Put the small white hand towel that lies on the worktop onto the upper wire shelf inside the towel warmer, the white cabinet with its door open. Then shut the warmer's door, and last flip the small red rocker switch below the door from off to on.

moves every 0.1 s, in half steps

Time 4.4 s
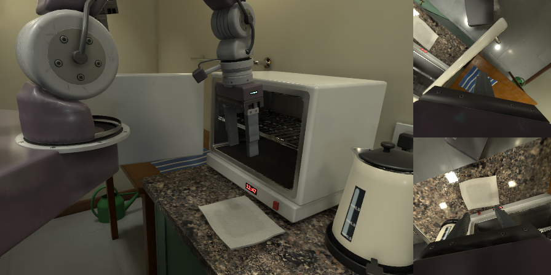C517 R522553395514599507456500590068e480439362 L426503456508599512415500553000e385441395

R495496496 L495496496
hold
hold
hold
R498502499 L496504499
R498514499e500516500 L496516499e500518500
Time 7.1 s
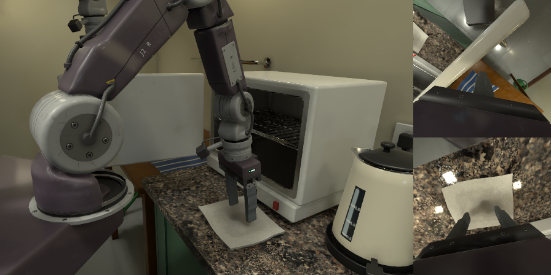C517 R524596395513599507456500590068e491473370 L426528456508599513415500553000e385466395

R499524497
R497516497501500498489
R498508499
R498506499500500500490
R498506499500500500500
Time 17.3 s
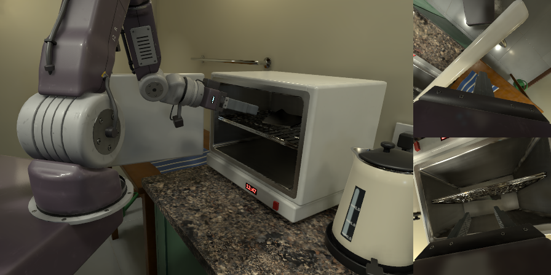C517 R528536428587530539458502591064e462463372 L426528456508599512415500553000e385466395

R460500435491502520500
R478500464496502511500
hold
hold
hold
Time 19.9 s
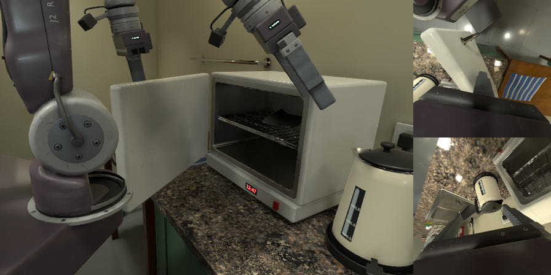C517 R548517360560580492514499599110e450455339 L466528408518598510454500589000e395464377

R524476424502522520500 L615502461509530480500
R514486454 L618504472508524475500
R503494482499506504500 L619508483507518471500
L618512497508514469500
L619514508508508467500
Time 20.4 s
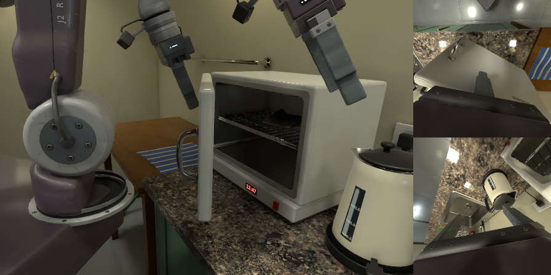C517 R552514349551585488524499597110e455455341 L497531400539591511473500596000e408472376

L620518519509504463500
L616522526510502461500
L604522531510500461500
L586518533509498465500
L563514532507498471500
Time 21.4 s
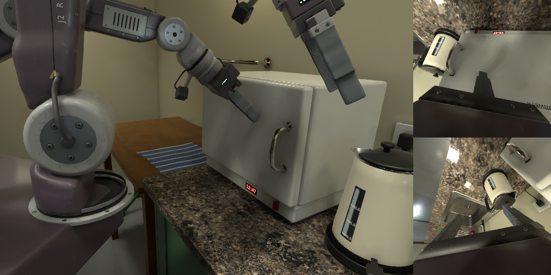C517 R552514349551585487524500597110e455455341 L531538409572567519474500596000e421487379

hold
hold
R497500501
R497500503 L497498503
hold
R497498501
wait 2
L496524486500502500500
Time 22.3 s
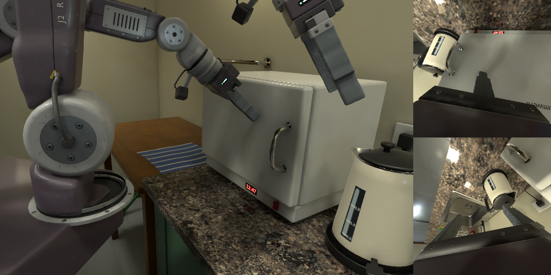C517 R552514350551585487524500597110e455455341 L531538409572567519474500596000e421487380

L493552470500504500500
L492572460501506498500
L493578456501508496500
L495582456502508492500
L498584460503506490500
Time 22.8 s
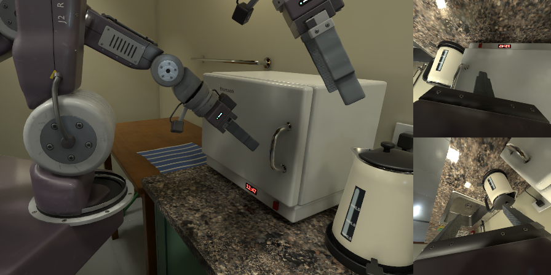C517 R552514350551585487524500597110e455455341 L530556400575565516479500598000e422487377

L501586465502506486500
L504584468503506482500
L507574471503506482500
L505560477502504486500
L502534486500502492500
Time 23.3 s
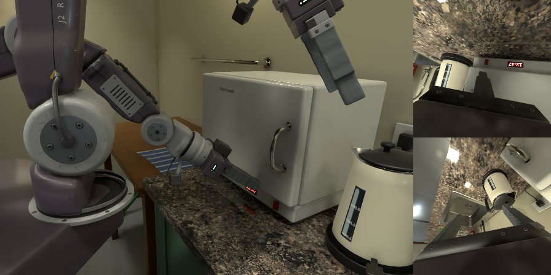C517 R552514350551585487524500597110e455455341 L532577392583554514484500599000e428498375

hold
hold
hold
L497498501
hold
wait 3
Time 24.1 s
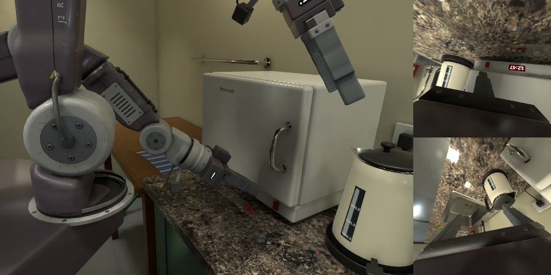C517 R552514350551585487524500597110e455455341 L532578391584553514484500599000e428499375

L508522507501500498500
L519548514
L524566518
L527566521
L529550522
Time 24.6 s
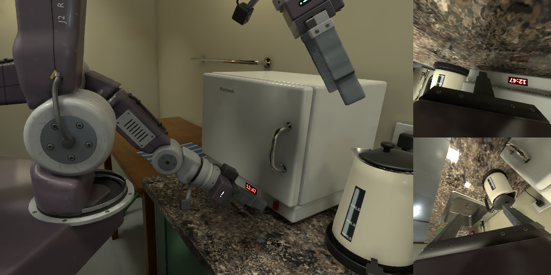C517 R552514350551585487524500597110e455455341 L538592395584552514484500599000e432513377

L529530522
L526512519
L519504514500498500500
L510500509
hold
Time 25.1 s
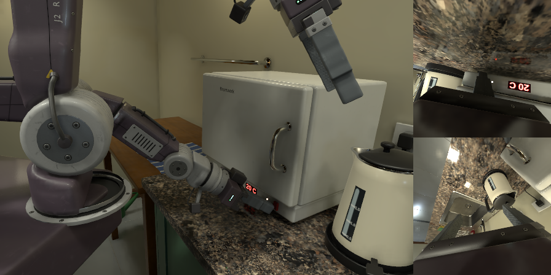C517 R551514349552585487524500597110e455455341 L543594398584552515483500599000e434524378

hold
hold
hold
L489494494
L472488483500500500522
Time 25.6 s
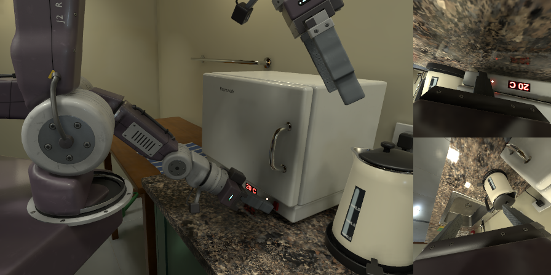C517 R552514349551585487524500597110e456455341 L542594398584552514483500599000e434522378

L454478473
L444464470500500500540
L448454473500500500533
L459452479500500500539
L467454483
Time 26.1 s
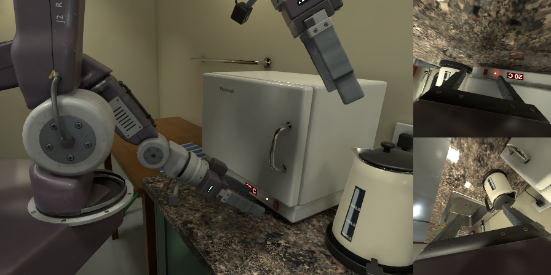C517 R552514349551585487524500597110e455455341 L530584391584552515483500599088e430503375

L471456485500500500525
L475460486
L478466489
L485480493
L492492498
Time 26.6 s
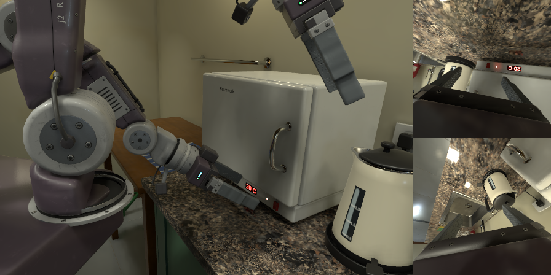C517 R552514349551585487524500597110e455455341 L525576388584552515483500599110e426493372

hold
hold
hold
hold
hold
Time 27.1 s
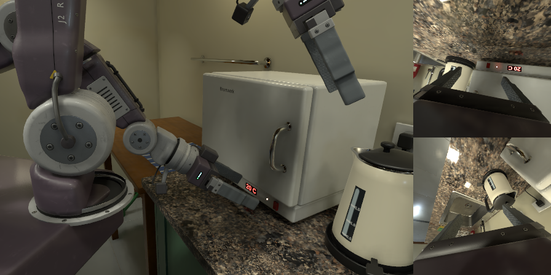C517 R552514350551585487524500597110e455455341 L525576388584552515483500599110e426493372

hold
hold
hold
hold
hold
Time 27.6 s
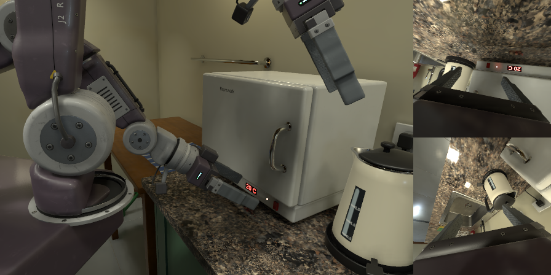C517 R552514350551585487524500597110e455455341 L525576388584552515483500599110e426493372

done
